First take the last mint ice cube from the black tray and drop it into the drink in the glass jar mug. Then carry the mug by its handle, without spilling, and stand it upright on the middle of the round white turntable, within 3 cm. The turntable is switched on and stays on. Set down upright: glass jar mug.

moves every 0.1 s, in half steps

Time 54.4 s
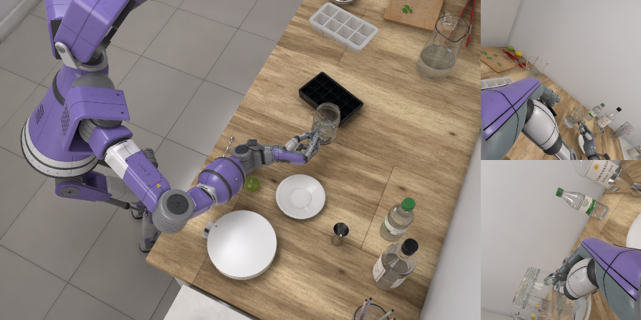C561 R539799438569484570572517433000t514544623i523551625m506550623r490543556e441781370 L475731523513542410402490481096t515512623i521394624m504394625r487393622e410774579

hold
hold
hold
hold
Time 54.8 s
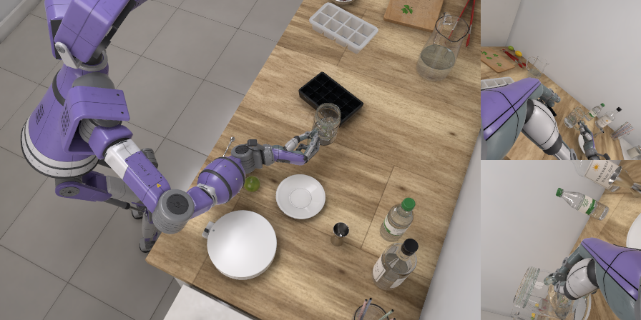C561 R539799438569484570572517433000t514544623i523551625m506550623r490543556e441781370 L475731523513542410402490481096t515512623i521394624m504394625r487393622e410774579

hold
hold
hold
Rt501517493
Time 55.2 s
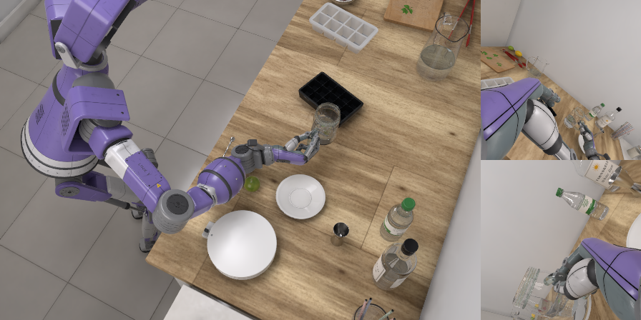C561 R539799438569484570572517433000t514544623i523551625m506550623r490543556e441781370 L475731523513542410402490481096t515512623i521394624m504394625r487393622e410774579

hold
hold
hold
hold
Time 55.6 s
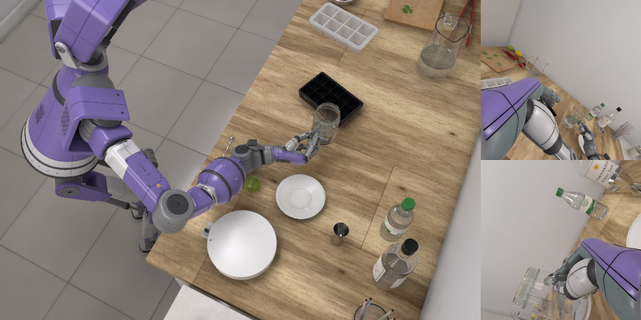C561 R539799438569484570572517433000t514544623i523551625m506550623r490543556e441781370 L475731523513542410402490481096t515512623i521394624m504394625r487393622e410774579

hold
hold
hold
hold
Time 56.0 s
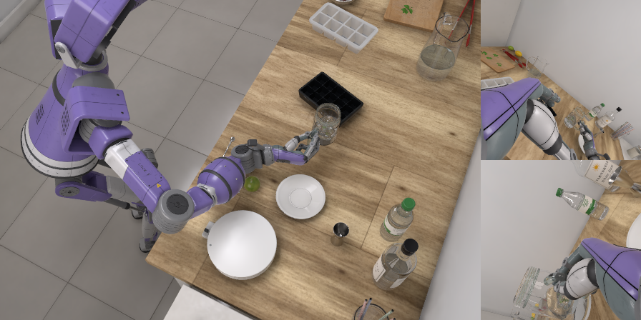C561 R539799438569484570572517433000t514544623i523550625m506550623r490543556e441781370 L475731523513542410402490481096t515512623i521394624m504394625r487393622e410774579

hold
hold
hold
hold
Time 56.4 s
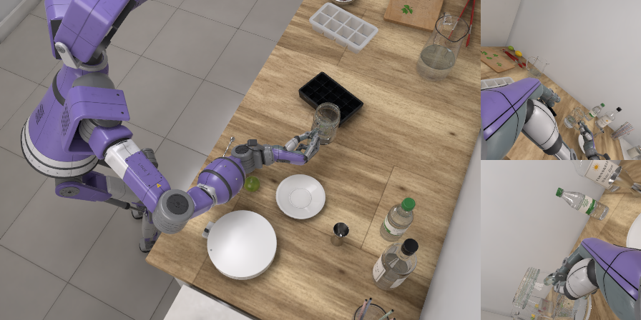C561 R539799438569484570572517433000t514544623i523550625m506550623r490543556e441781370 L475731523513542410402490481096t515512623i521394624m504394625r487393622e410774579

Rt500517493
hold
Ri497488494
hold
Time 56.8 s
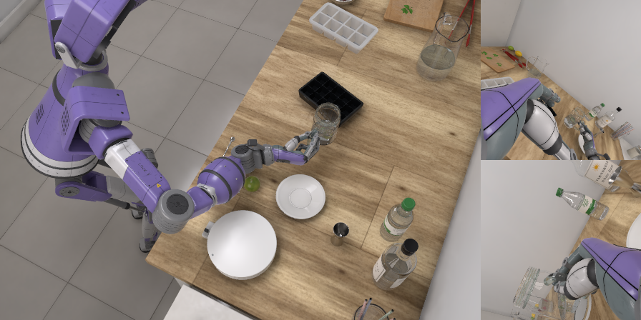C561 R539799438569484570572517433000t514544623i522550625m506550623r490543556e441781370 L475731523513542410402490481096t515512623i521394624m504394625r487393622e410774579

hold
hold
hold
hold
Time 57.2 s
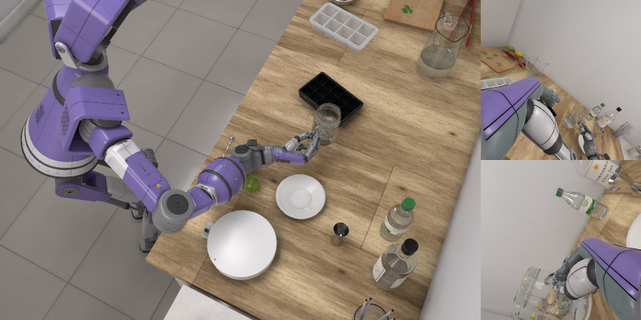C561 R539799438569484570572517433000t514544623i522551625m506550623r490543556e441781370 L475731523513542410402490481096t515512623i521394624m504394625r487393622e410774579

hold
hold
hold
hold
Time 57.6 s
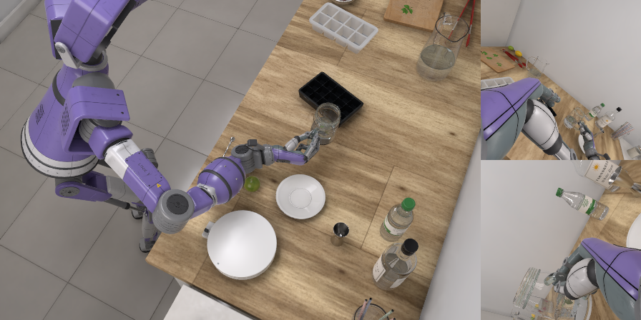C561 R539799438569484570572517433000t514544623i522551625m506550623r490543556e441781370 L475731523513542410402490481096t515512623i521394624m504394625r487393622e410774579

hold
hold
hold
hold
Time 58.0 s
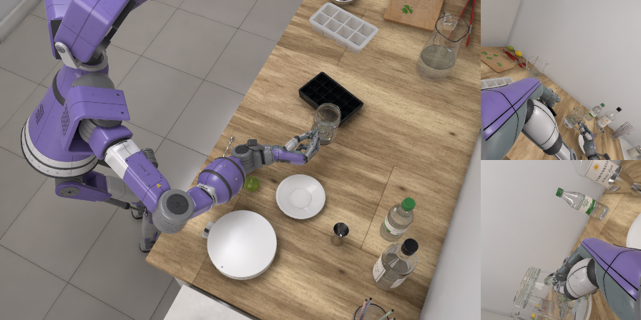C561 R539799438569484570572517433000t514544623i522551625m506550623r490543556e441781370 L475731523513542410402490481096t515512623i521394624m504394625r487393622e410774579

hold
R488492488502502499500
R477488475
R466484460501504497500
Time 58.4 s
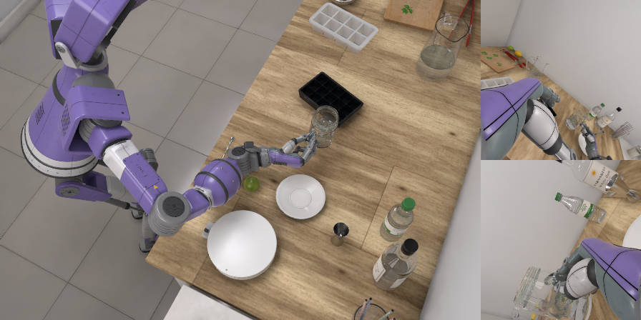C561 R535797434570484570571518432000t514544623i522551625m506550623r490543556e439779368 L475731523513542410402490481096t515512623i521394624m504394625r487393622e410774579

R455482449501504497500
R446480438501506497500t500516493
R438480430501508497500
R434484426498508496500
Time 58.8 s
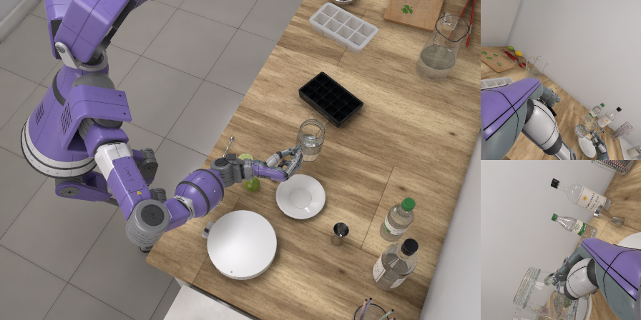C561 R523794420574484566568517428000t514544623i522551625m506550623r490543556e428771359 L475731522513542410402490481096t515512623i521394624m504394625r487393622e410774579

R433488424498508496500
R432494420499508498500
R433496422501508497500
R431500423500510496500t499516493e436452481
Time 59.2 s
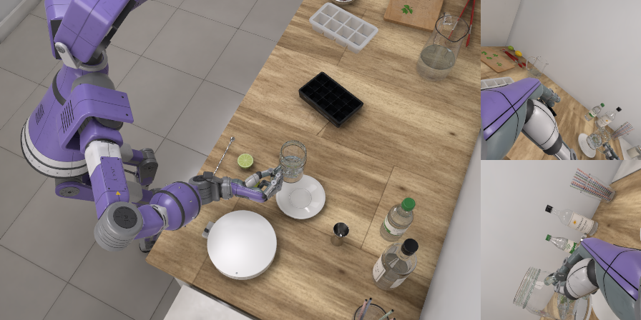C561 R509793402578484561563515424000t514544623i522550625m506550623r490543556e414760353 L475731522513542410402490481096t515512623i521394624m504394625r487393622e410774579

R431502423498510496500e439460489
R433502424498510496500
R432502420499510498500
R433502424501510497500
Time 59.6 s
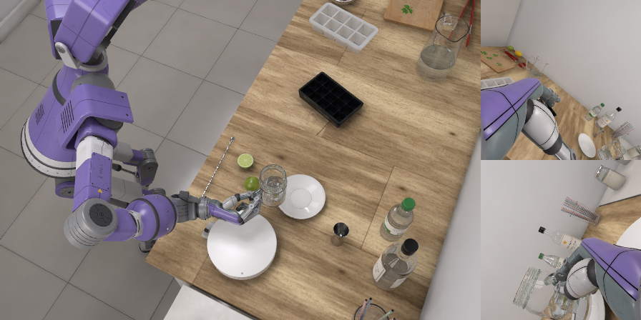C561 R494794385582484555557514419000t514544623i522550625m506550623r490543556e401750351 L475731522513542410402490481096t515512623i521394624m504394625r487393622e410774579

R433504422500510496500
R433504422498508496500e457466505
R433504422499506498500e457470507
R438506429501506497500
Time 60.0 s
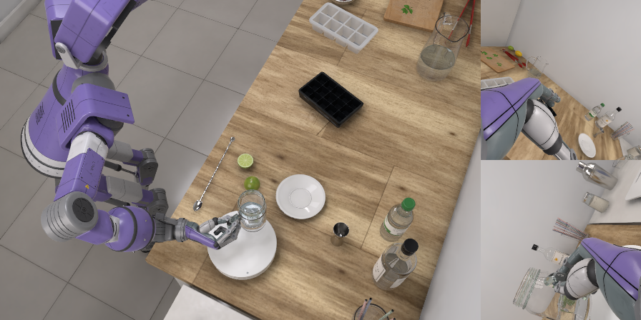C561 R479795367585484550552512416000t514544623i522550625m506550623r490543556e391742352 L475731522513542410402490481096t515512623i521394624m504394625r487393622e410774579

R448512437501506497500
R464524456499504498500
R476532473499504498500
R488534488
